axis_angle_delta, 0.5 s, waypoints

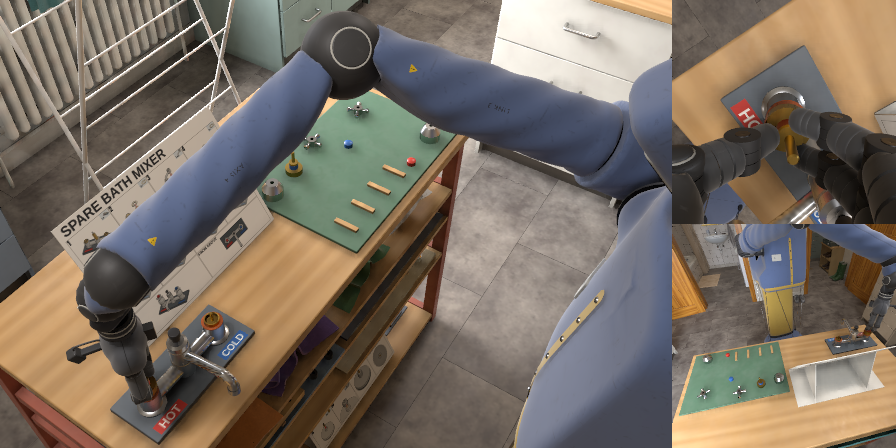R 774 320 113, 5 -3 -100, 76 -64 6, 7, tips 0 -15 175, 15 13 177, -15 15 177. Base. Camera 175 694 1192, 33 -58 -74, -88 -48 -1

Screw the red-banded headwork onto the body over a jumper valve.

position: 0.0 0.0 -0.8; gripper: 0.0; thumb: 0.0 2.4 -1.2; index: 0.0 -2.0 -0.9; middle: 0.0 -2.2 -1.0
base: 0.0 0.0 0.0
